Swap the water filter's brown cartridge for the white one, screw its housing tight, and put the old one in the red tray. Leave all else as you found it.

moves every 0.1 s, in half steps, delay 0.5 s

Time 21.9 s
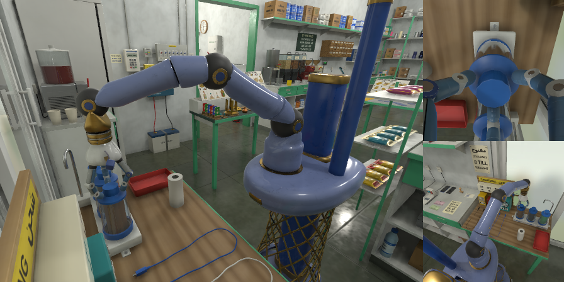C521 R424589386500600500401500513053t500466646i530518647m470517646e501509402

R502500500500608502500
R502500500500606500500
R500500500502606500500
R500500500502606500500
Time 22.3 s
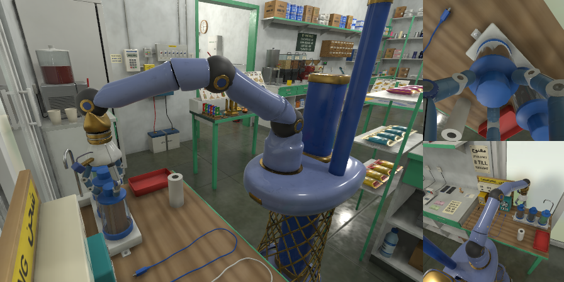C521 R424589386500600500441500580053t500466646i530518647m470517646e502510398

R500498500500608500500
R500498502500608500500
R500500500502606500500
R500500498502592500500
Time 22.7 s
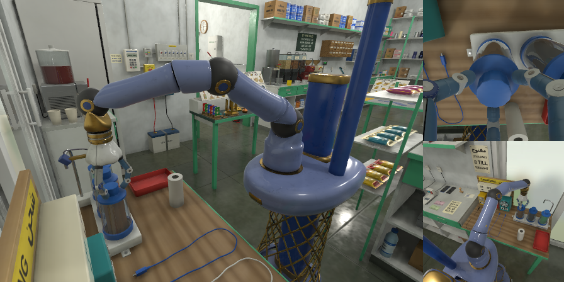C521 R424589386500600500518500598053t500466646i530518647m470517646e504512394

R500498500500576500500t500501500i498499500m502499500
R500500502500550500500t500507500i493496500m507496500
R500500500500526500500t500511500i490494500m510495500
R500500500500506500500t500511500i490494500m510495500
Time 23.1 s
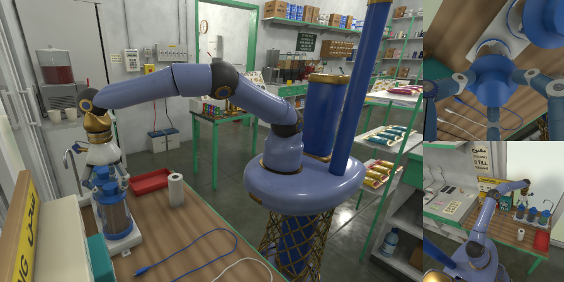C521 R424589386500600500584500555053t500466646i530518647m470517646e504514391

R500500500500488500500t500502500i498499499m501500499
R500500500500460500500t500511495i483490492m516490492
R500500500500432500500t500523488i470482480m531482480
R500500500500412500500t500531481i462477470m539478470e499494506
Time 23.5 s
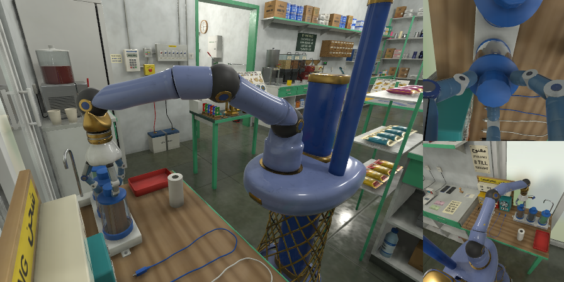C521 R424589386500600500599500517041t500472646i525515647m475514647e505515390

R500498500500402500500t500530482i463477471m539479471
R500498500500398500500t500529483i464477472
R500496500498396500500m538479472
R500496500498396500500t500529484i464476473
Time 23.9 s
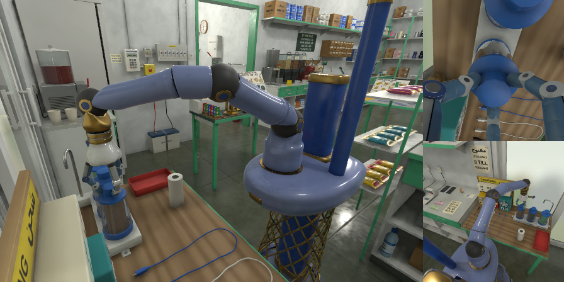C521 R424589386500600500590500543037t500474646i523514646m476513646e504514391

R500496500498396500500
R500496500498398500500
R500496500498396500500
R500496500498396500500
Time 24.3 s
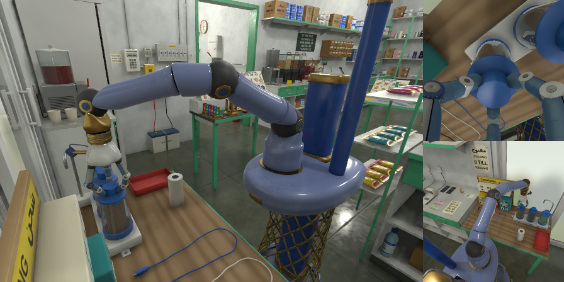C521 R424589386500600500535500594036t500475645i522515646m477513646e504512393

R500496500498396500500
R500496500498398500500
R500496500498398500500
R500498500498396500500
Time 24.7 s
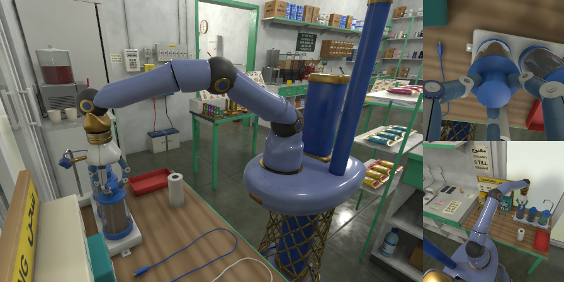C521 R424589386500600500458500591036t500475645i522514646m477513646e503510397

R500498500498396500500
R500496500500396498500e494502511
R500498500500396498500
R500498500498396500500
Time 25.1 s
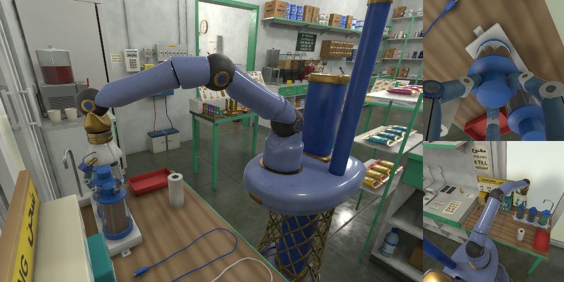C521 R424589386500600500406500535036t500474645i522514646m477513646e502508401

R500498500498398500500
R500498500500398498500i465476473m539481472
R500498500500396498500
R500498500498396498500
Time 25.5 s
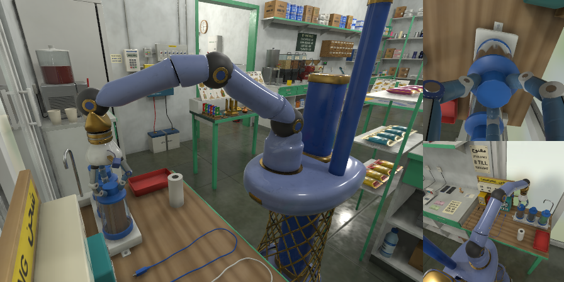C521 R424589386500600501409500458036t500474645i522514646m477512646e501508404

R500496498500396500500
R500496498500396500500
R500496500500398500500m537480473
R500496500500398500500
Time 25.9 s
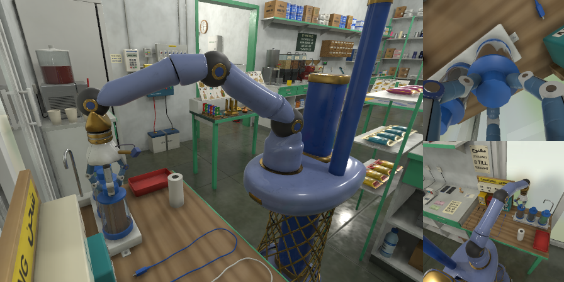C521 R424589386500600500465500406036t500474645i523513646m478513645e500507408

R502494500500396500500
R500494500498396498500
R500492500498398500500
R500492500500398500500
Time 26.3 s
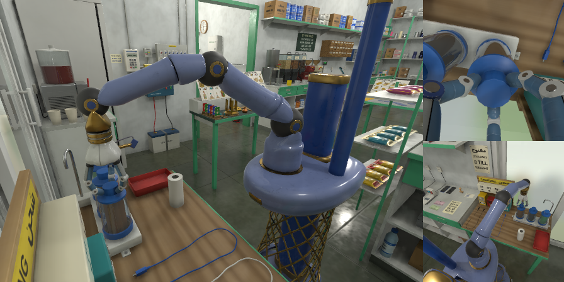C521 R424589386500600500542500409036t500474645i523513646m478513645e498507412

R500490500500400500500
R500488500498418500500
R500488500498442502500
R500488500500470502500
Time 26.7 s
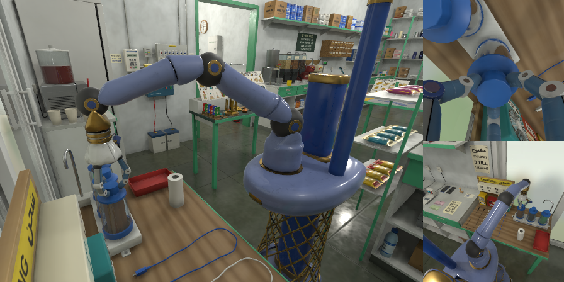C521 R424588386500600500594500465036t500474645i523513646m478513645e497508416

hold
hold
R500490500t500523489i470481481m529483482
R500494500500504500500t500508497i489493496m511494496
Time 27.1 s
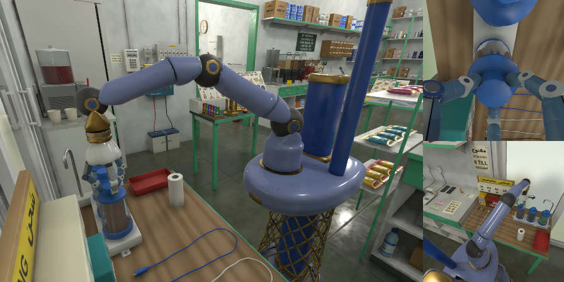C521 R424588386500600500597500526036t500474645i523513646m478514645e496509419

R500496500500512500500t500499500i500500501m500501500
R500498500500522500500t500499500i501500500m499500500
R502500500500544500500t500499499i501501499m499500499
R502502500500568500500t500498500i501501499m499500499
R502502500500588500500t500496500i503503499m496502500
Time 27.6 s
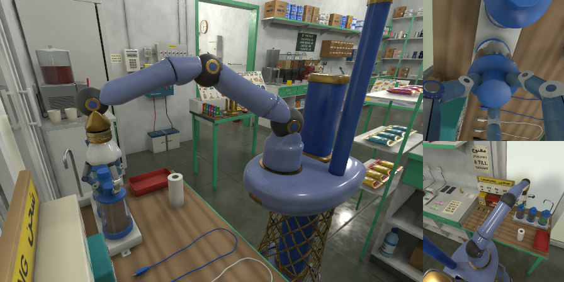C521 R424588386500600500596500530037t500474645i523513646m478514646e496509419

R500500500500602500500t500494501i504503500m495502501
R500498500502606500500i503502500
R500498500502608500500t500498501
R500500500500608500500m498500500
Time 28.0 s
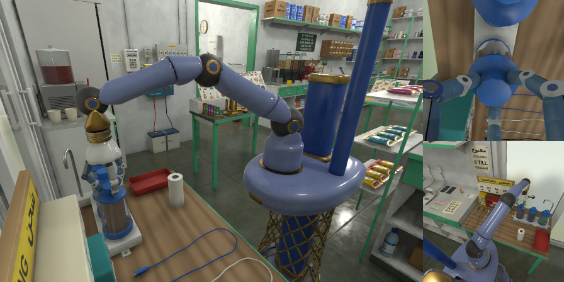C521 R424588386500600500600500505042t500471645i526514647m476515646e496508418

R500500502500608500500m499500500e510498475
R500500502502606500500
R500500498502606500500
R500500500500608500500
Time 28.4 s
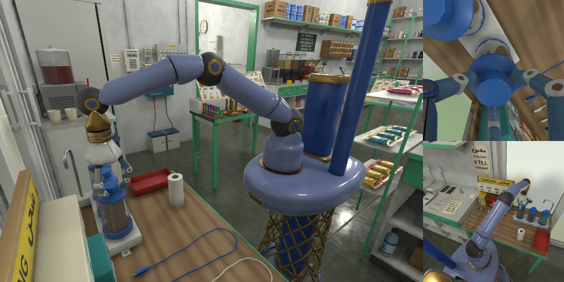C521 R424588385500600500576500435052t500466646i530517646m472517646e498507414

R500500500500608500500
R502498500502606500500
R500498500502606500500
R500500500500608500500
